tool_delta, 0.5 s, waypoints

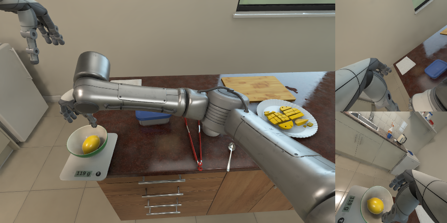R -288 418 400, 0 100 1, -93 -1 37, 73, tips 11 6 134, 25 96 136, 6 96 136, -11 96 132. L -320 190 452, 0 100 0, 6 0 -100, 104, tips 9 10 133, 25 -112 135, 6 -113 135, -11 -113 131. Camera 615, 0 68 73, 100 0 0

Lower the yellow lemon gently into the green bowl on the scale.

R500498496500500500500t500500500i500500500m500500500r500500500 L499500500500500500500
